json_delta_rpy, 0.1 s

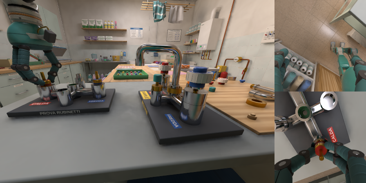R 591 -12 941, -2 3 -100, -61 79 3, 16, tips 0 -18 144, 12 16 146, -12 15 146. L 300 380 1116, 0 0 -100, 0 -100 0, 126, tips 0 75 145, 12 -74 147, -12 -74 147. Base. Head -38 20. Camera 176 -58 1009, 74 -58 -34, -62 -79 0

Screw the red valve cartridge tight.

{"right": {"position": {"x": -0.1, "y": -0.4, "z": 0.0}, "rotation": {"roll": 0.0, "pitch": 0.1, "yaw": -10.9}, "grip": 0.00, "thumb": {"thumb_x": 0.0, "thumb_y": 3.5, "thumb_z": -3.5}, "index": {"index_x": 0.0, "index_y": -2.6, "index_z": -2.0}, "middle": {"middle_x": 0.0, "middle_y": -3.1, "middle_z": -2.0}}}
